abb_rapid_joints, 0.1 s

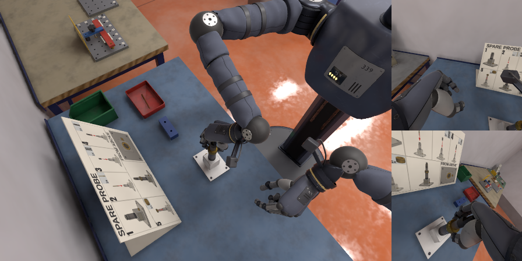R joints 97 24 -110 104 74 -104 149, 505 -150 958, 0 -1 -100, 35 -94 1, 22, tips 10 28 123, 23 67 125, 6 63 124, -10 43 56, -22 42 51. L joints 82 46 -84 126 -142 73 -57, 534 67 1055, 24 -56 -79, -92 -40 0, 13, tips 15 -27 124, 15 -67 126, 7 -43 74, -10 -40 66, -21 -39 60. Torso joints 715. Base. Camera 768 81 1723, -30 -37 -88, -76 65 -1
T_ROB_R: MoveAbsJ [97.4,23.7,-110.2,104.1,73.5,-104.0,149.3], vmax, fine, tool0;
T_ROB_R: g_MoveTo 22.1;
T_ROB_R: Set_thumb [10.1,28.0,123.3];
T_ROB_R: Set_index [23.2,66.8,125.0];
T_ROB_R: Set_middle [5.8,63.3,123.6];
T_ROB_R: Set_ring [-10.4,42.6,56.0];
T_ROB_R: Set_little [-21.9,41.9,51.2];
T_ROB_L: MoveAbsJ [81.7,45.7,-83.9,126.0,-141.6,72.7,-57.4], vmax, fine, tool0;
T_ROB_L: g_MoveTo 13.0;
T_ROB_L: Set_thumb [15.2,-27.0,124.3];
T_ROB_L: Set_index [15.5,-66.8,125.9];
T_ROB_L: Set_middle [6.6,-43.2,74.4];
T_ROB_L: Set_ring [-9.8,-40.0,66.3];
T_ROB_L: Set_little [-21.1,-38.9,59.8];
Set_torso [714.9];
Set_base [0.0,0.0,0.0];

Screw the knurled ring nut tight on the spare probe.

T_ROB_R: MoveAbsJ [97.4,23.5,-110.1,103.3,73.5,-103.8,148.9], vmax, fine, tool0;
T_ROB_R: g_MoveTo 7.6;
T_ROB_R: Set_thumb [11.6,30.5,122.8];
T_ROB_R: Set_index [23.7,64.8,124.5];
T_ROB_R: Set_ring [-10.6,42.9,55.8];
T_ROB_R: Set_little [-21.5,41.9,51.2];
T_ROB_L: MoveAbsJ [81.6,45.7,-83.9,125.8,-141.6,72.4,-57.5], vmax, fine, tool0;
T_ROB_L: g_MoveTo 13.2;
T_ROB_L: Set_thumb [14.6,-27.6,124.3];
T_ROB_L: Set_index [15.3,-66.6,125.9];
T_ROB_L: Set_middle [6.6,-43.2,74.5];
T_ROB_L: Set_ring [-9.9,-40.1,65.6];
T_ROB_L: Set_little [-20.8,-38.8,59.8];
Set_base [0.2,0.0,0.0];
